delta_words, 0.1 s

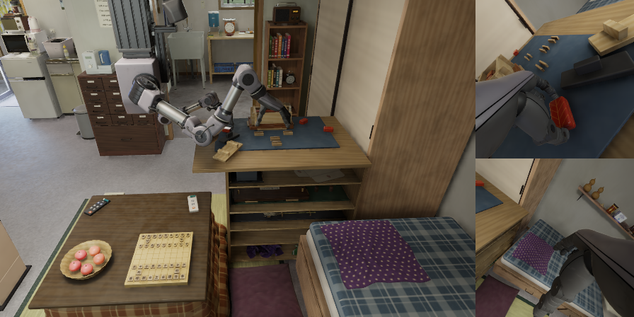R 135 523 1122, 0 100 0, 100 0 5, 96, tips 15 -12 123, 26 105 124, 5 106 125, -16 106 122, -40 102 103. L -80 875 1814, 0 100 0, -97 0 26, 36, tips 15 -12 125, 24 -82 126, 5 -44 67, -12 -41 60, -27 -39 54. Base. Camera 914, 0 52 85, 100 1 0

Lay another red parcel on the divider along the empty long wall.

R right 0t500500500 L right 4 up 25 away 2 tipaway 0 close 15t501496500i499504500m500500500r500500500l500500500 B500500500
